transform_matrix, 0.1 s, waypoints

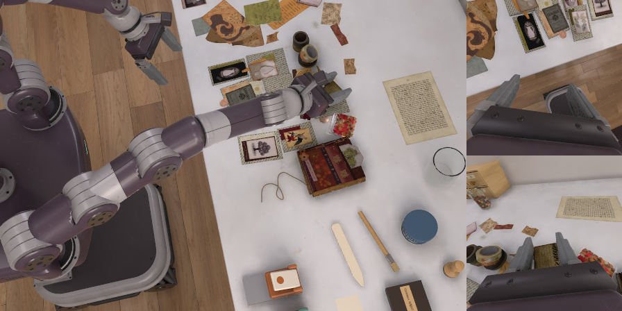R 796 52 46, 82 33 -46, 37 -93 -1, 46. L 405 205 72, 36 -24 -90, -49 -87 4, 94. Camera 505 -533 1142, 1 39 -92, 98 -21 -8
right matrix: 0.427 0.371 0.825 0.796 0.162 -0.929 0.334 0.052 0.890 -0.008 -0.457 0.046; gripper: 0.046
left matrix: 0.796 -0.486 0.360 0.405 -0.423 -0.873 -0.243 0.205 0.432 0.041 -0.901 0.072; gripper: 0.094

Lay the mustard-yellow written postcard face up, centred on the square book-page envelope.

right matrix: 0.429 0.371 0.824 0.796 0.163 -0.929 0.334 0.052 0.889 -0.009 -0.458 0.045; gripper: 0.045
left matrix: 0.796 -0.486 0.361 0.405 -0.424 -0.873 -0.242 0.204 0.433 0.040 -0.901 0.072
